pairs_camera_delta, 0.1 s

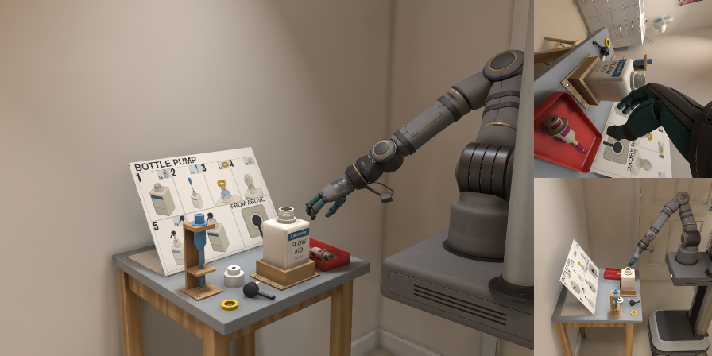R 135 91 1186, -32 70 64, -88 3 -47, 34, tips 13 16 105, 18 63 106, 4 62 105. Base. Camera 1263, 0 -98 -20

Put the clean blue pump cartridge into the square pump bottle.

position x=-56 y=-44 z=-35 rotation rx=-14.1 ry=+10.4 rz=+1.6 grip=+1 thumb thumb_x=+0 thumb_y=+0 thumb_z=+0 index index_x=+0 index_y=+0 index_z=+0 middle middle_x=+0 middle_y=+0 middle_z=+0 | base forward=+0 left=+0 turn_left=+0.0
